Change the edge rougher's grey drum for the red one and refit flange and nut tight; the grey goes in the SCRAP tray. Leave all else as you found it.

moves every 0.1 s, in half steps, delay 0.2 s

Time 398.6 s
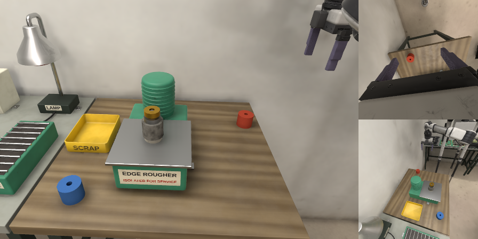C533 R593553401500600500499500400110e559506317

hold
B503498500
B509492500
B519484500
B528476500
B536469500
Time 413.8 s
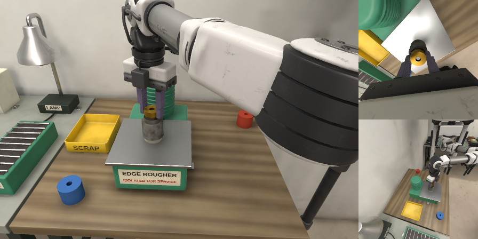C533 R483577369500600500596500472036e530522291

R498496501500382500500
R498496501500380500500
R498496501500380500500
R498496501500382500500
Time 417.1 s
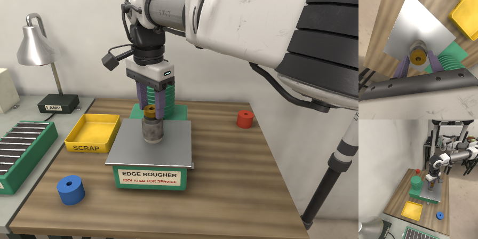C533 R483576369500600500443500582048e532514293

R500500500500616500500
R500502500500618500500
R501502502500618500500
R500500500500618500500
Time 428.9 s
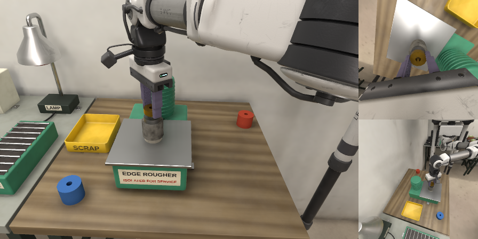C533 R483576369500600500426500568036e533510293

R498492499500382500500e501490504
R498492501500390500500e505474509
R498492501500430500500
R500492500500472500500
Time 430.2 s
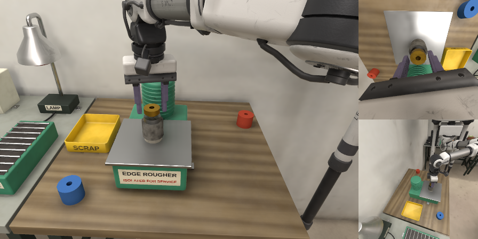C533 R483575369500600500402500480048e533507294

R500502500500616500500
R500502500500620500500
R500502500500622500500
R500500500500622500500e492536494
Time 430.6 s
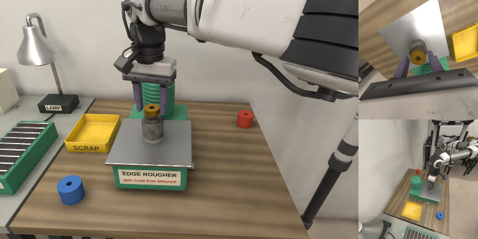C533 R483575369500600500415500553048e532512293

R501502502500620500500
R500502500500620500500
R500502500500622500500
R500500500500622500500
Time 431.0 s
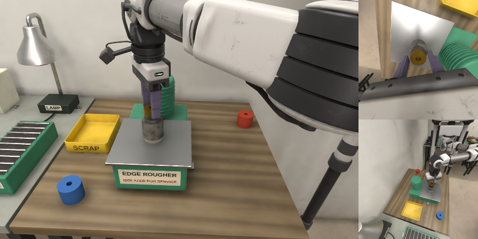C533 R483575369500600500475500597048e530519292

R500500500500620500500
R500502500500620500500
R500502500500620500500
R500502500500622500500
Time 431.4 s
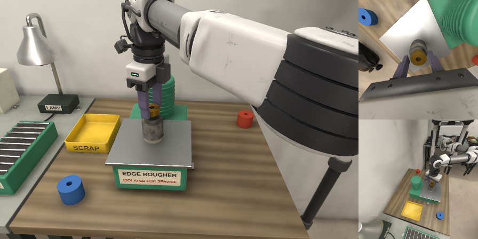C533 R483576369500600500567500574048e530523292

R500500500500622500500
R500500500500622500500e494526502
R500500500500620500500
R500502500500612500460
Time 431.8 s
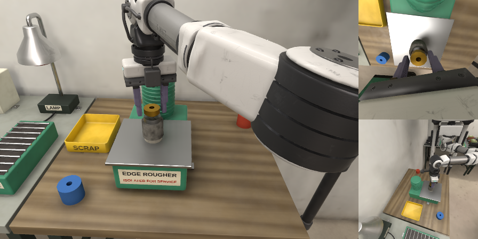C533 R483576369500600500600500507048e529528291

R500502500500572500460
R500500500500530500460
hold
R500500500500500500460
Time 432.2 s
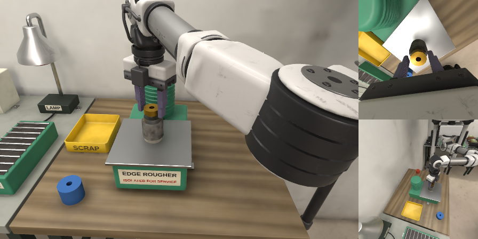C533 R483576369500600500584500445043e528530291

R500500500500498500490
R500500500500492500490
R500500500500454500490
R500498500500414500500
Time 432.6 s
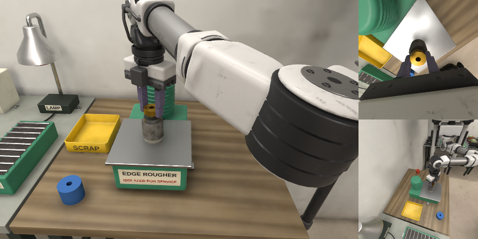C533 R483576369500600500584500446036e528530291

R500498500500394500500
R498498501500390500500
R498498501500388500500
R498496501500388500500
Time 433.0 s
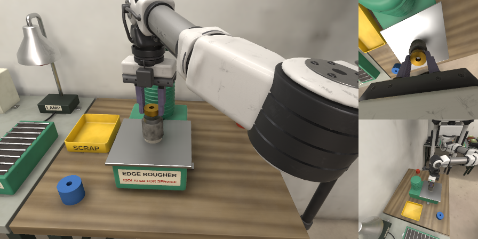C533 R483576369500600500600500502036e529527291

R498496501500388500500
R498496501500388500500e502484501
R498496501500388500500
R498494501500388500500
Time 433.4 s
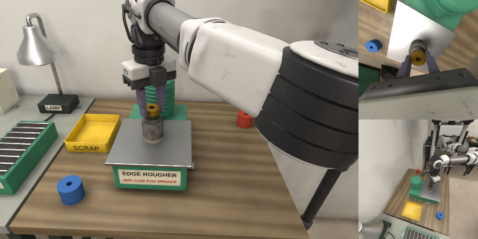C533 R483576369500600500568500574036e530523291

R498494501500388500500
R498494501500388500500
R498494501500388500500
R498494501500388500500
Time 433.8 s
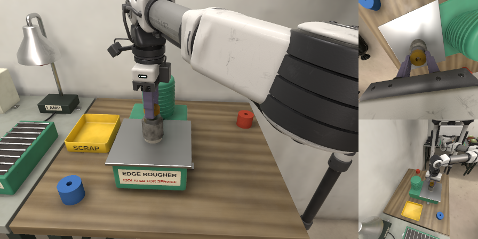C533 R483576369500600500494500600036e531519292

R498492501500390500500e504478505
R498492501500390500500
R498492501500388500500
R498492501500394500500
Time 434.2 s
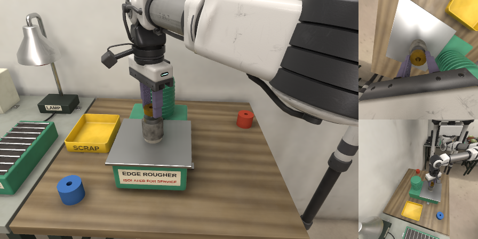C533 R483576369500600500424500565036e532514292

R498492499500432500500
hold
hold
R500500500
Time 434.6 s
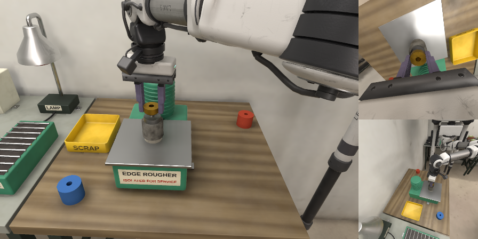C533 R483575369500600500401500511036e533509293

R500498500
R500488500
R500476500
R503462497
R508458492
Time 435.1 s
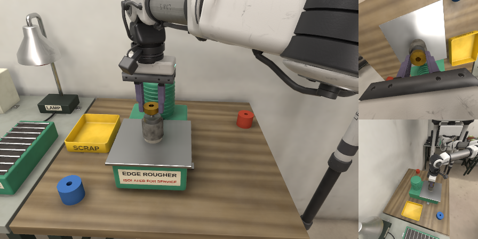C533 R483573369500600500401500511036e533508293

R516476481
R527500470
R535528461
R540544456
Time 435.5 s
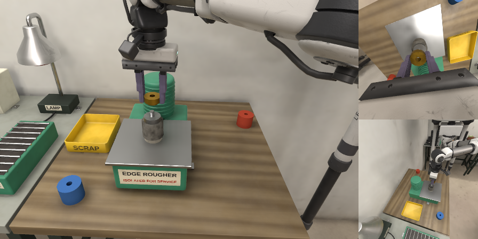C533 R486568366500600500401500511036e537506290

R544556450
R544564450e539530452
R534572464e523540465
R519574480
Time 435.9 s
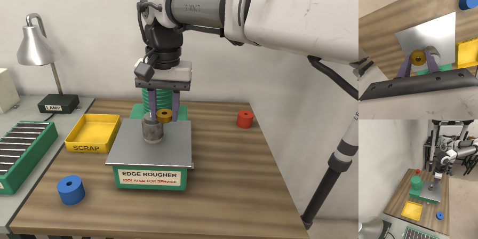C533 R494577357500600500401500511036e545510281

R508562492
R501544498
R502528499
R500520500500500500520
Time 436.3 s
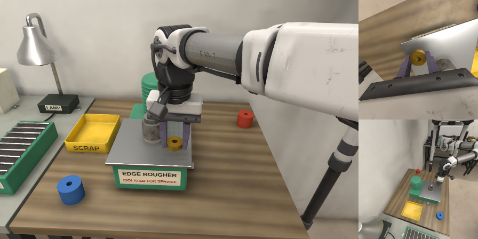C533 R498591353500600500401500511036e546517278

R500510500
hold
hold
hold
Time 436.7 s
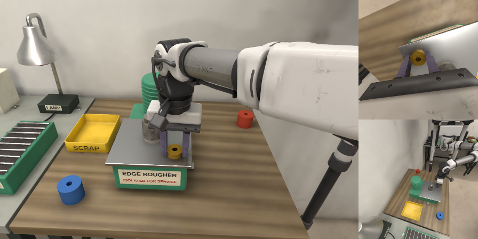C533 R498595353500600500401500511046e545518278

R500500500
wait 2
R500488500
R500470500
R497442503
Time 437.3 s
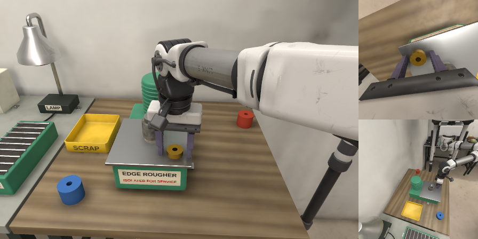C533 R498594353500600500401500511056e545517278

R492422508
R481410522
R467412538
R456428551
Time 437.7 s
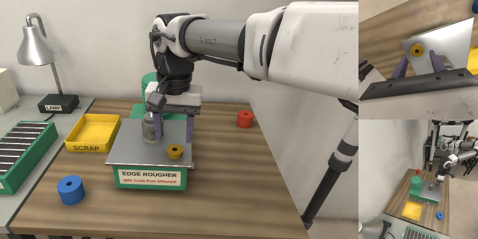C533 R496579355500600500401500511056e546510280

R453450554
R454482550
R460512544
R474542528
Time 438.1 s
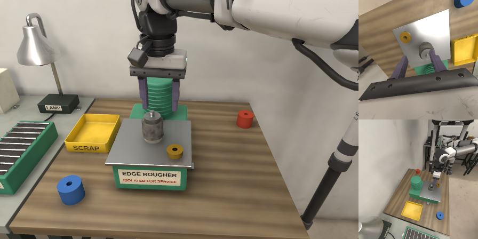C533 R485569367500600500401500511056e537506290

R489556513e479532508
R498552501
R500538500
R500520500
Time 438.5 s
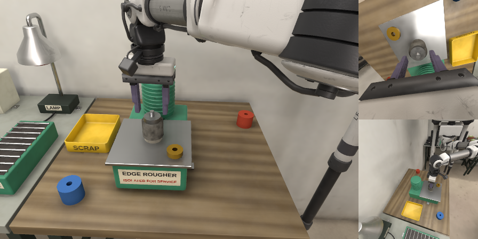C533 R483579369500600500401500511056e532511293

hold
hold
R500498500500500500460
R500500500500500500460
R500500500500500500460
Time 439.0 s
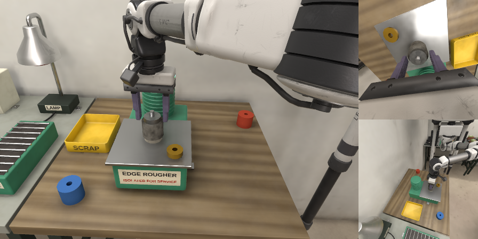C533 R483581369500600500401500511056e532512293

R500500500500500500460
R500500500500500500460
hold
hold
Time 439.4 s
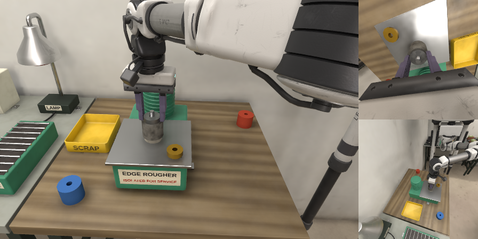C533 R483581369500600500401500511041e532512293

hold
R500486500
R500472500
R500452500
R499442498
R489450489
R478470479
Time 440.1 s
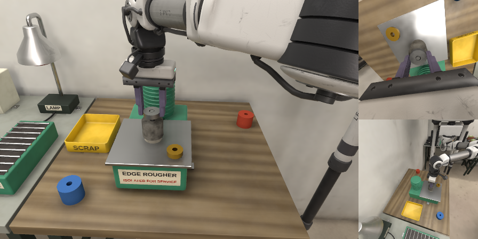C533 R483574369500600500401500511041e533508294

R466498466
R454522454
R446544446
R443560445
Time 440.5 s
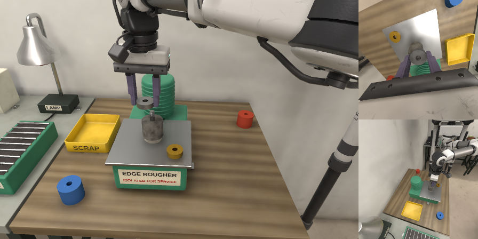C533 R476570363500600500401500511041e534509292

R460576459
R480586479
R492576494
R498556499
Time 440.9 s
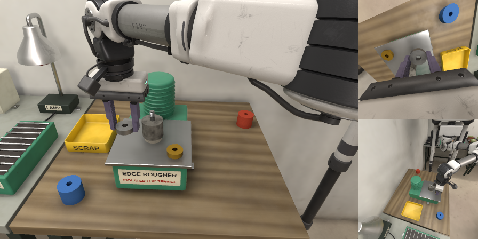C533 R468583355501600500401500511041e532517291

R500536500
R502524501500500500517
R501512502
hold
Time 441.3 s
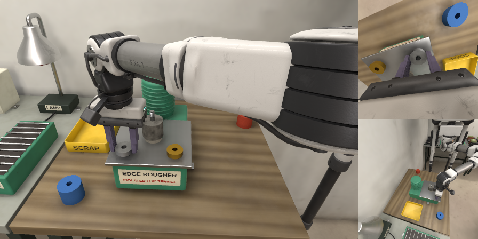C533 R468595354500600500401500511041e531522290

hold
hold
hold
hold
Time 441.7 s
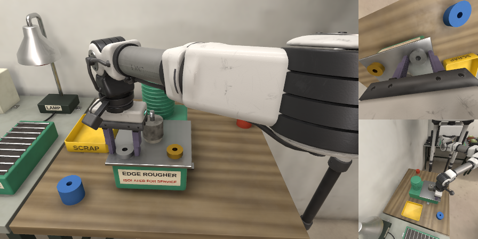C533 R468595354500600500401500511058e531522291

hold
R500488500
R500472500e502492499
R505446503e506482498
R511428509500500500512
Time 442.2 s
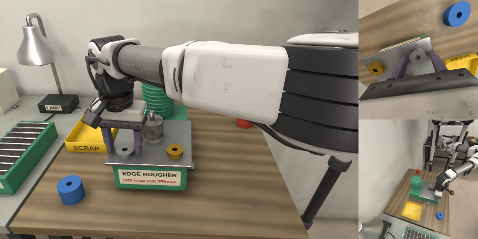C533 R467592354500600500401500511058e531521290

R526420526
R540422541
R551438548
R553458550
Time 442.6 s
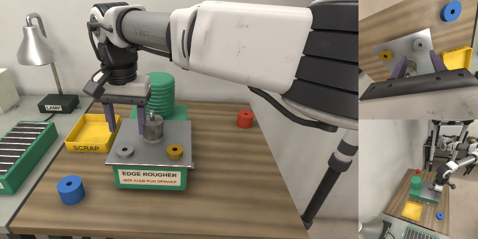C533 R473577359500600500401500511066e533513291

R546482546
R534500534
R520526521
R509546510
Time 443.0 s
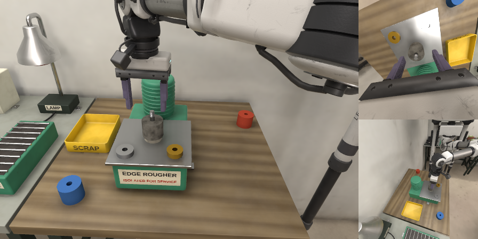C533 R482572368500600500401500511070e533508293

R502558501
R500560500
R500550500
R500534500
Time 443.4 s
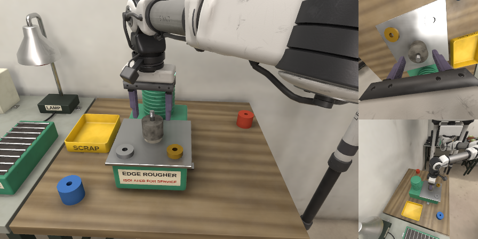C533 R483583369500600500401500511070e531513293

R499516498
R500506500
hold
R500500500500500500460
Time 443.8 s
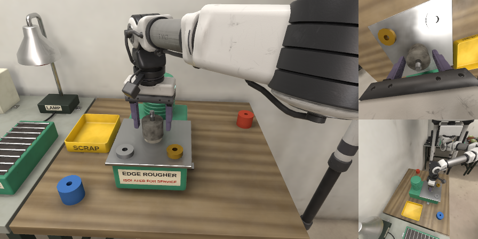C533 R483587369500600500401500511070e531515293

R500498500500500500460
R500498500500500500460
R500500500
R500500500500500500460
R500500500500500500460
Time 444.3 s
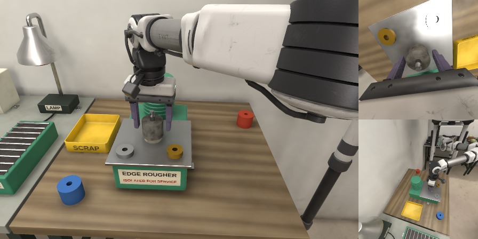C533 R483587369500600500401500511057e531515293

R500500500500500500490
R500500500500500500490
R500500500500500500490
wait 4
R500488500
R500472500
R500446500
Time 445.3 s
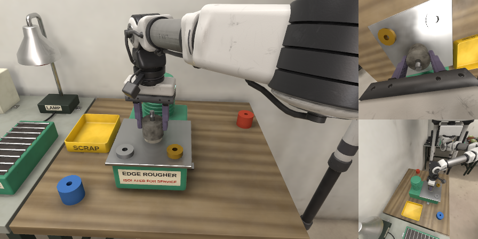C533 R483586369500600500401500511053e531514293

R499426498
R500416500e511468503
R499420502
R489436507500506500500
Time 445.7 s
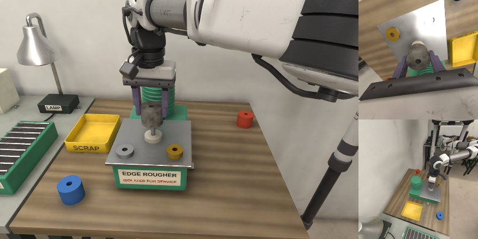C533 R483571369500600500401500511053e533508293

R479456514500514500500
R461488525500528500500
R444516536500538500500
R428536547500550500500
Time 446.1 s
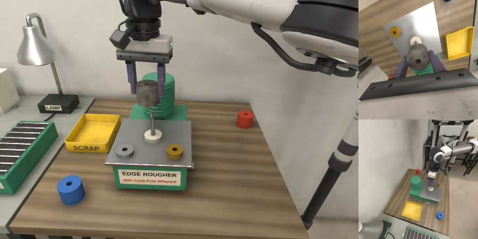C533 R479563372500600500402500522053e531506298

R419542553500556500500
R414544557501560502500
R410542558501562502500
R410544558501562502500
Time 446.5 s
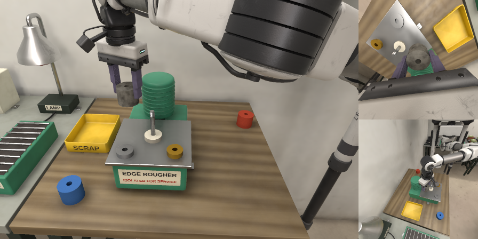C533 R463571383501600500418501557053e519515312

R412544557501560502500
R416550556501558504500
R423558550501554504500
R444572536501540502500
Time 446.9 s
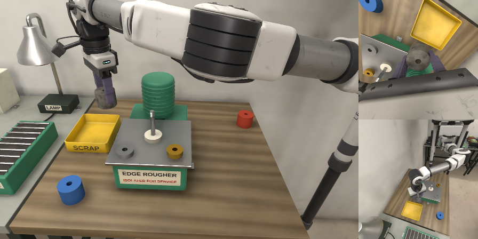C533 R445580395501600500449500586053e511524333

R465580522501524502500
R484566509
R494542502
R498518501
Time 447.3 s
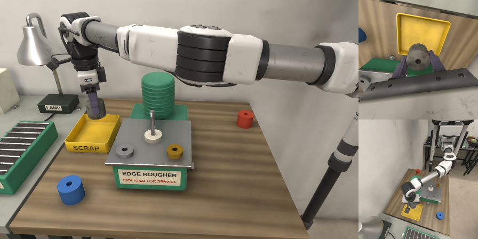C533 R436595400501600500468500595053e509534346

R500508500
hold
hold
R500498500500502500500
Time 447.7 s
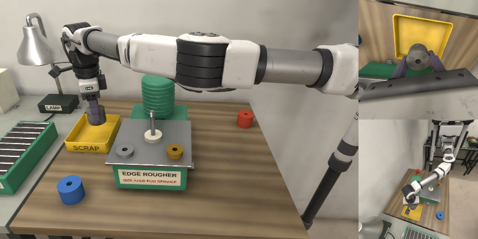C533 R436598400500600500467500595053e509535346

R500498500
R500504500
R500516500
R500536500
R500554500
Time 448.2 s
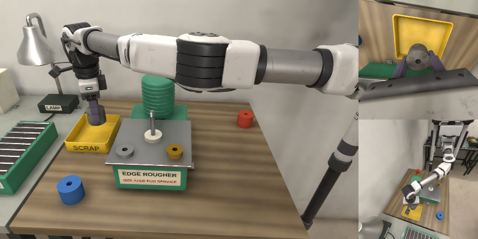C533 R436599400500600500468500595053e509536346

R500560500
R500550500
R500534500
R500522500
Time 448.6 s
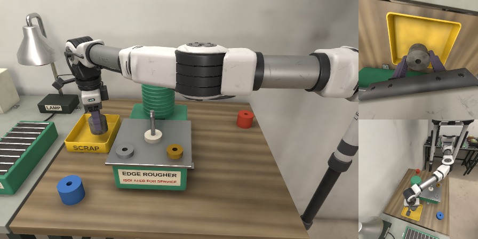C533 R436609400500600500468500595053e509541347

R500514500498500501517
hold
R500502500
hold
